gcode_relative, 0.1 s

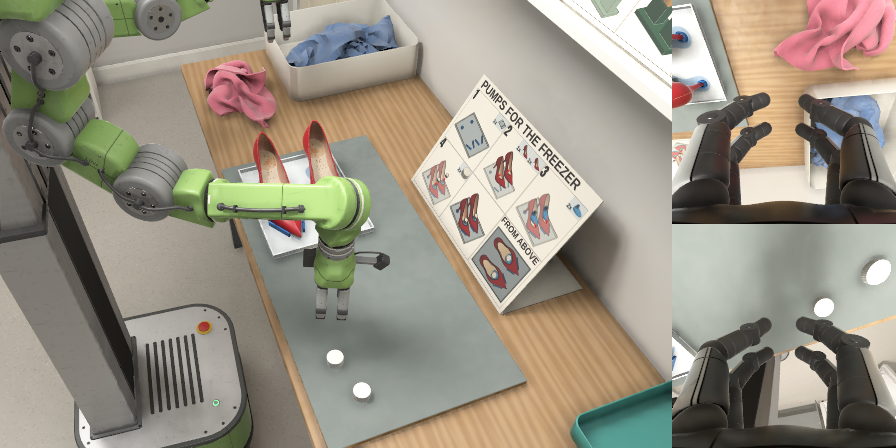R 410 -361 109, -6 3 -100, -28 -96 -1, 25, tips 18 -20 147, 18 21 147, -18 20 147, -18 -20 147. L 463 335 260, 0 0 -100, 4 100 0, 29, tips 18 22 147, 18 -22 147, -18 -22 147, -18 22 146. Base. Camera 237 -1043 1041, 18 67 -72, 97 -26 0

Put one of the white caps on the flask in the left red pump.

T1 G91 G1 X3.1 Y-27.0 Z-2.9 A-0.5 B-0.3 C-2.9 S24.7
T2 G91 G1 X0.2 Y-0.4 Z0.0 A0.0 B0.0 C0.0 S29.0
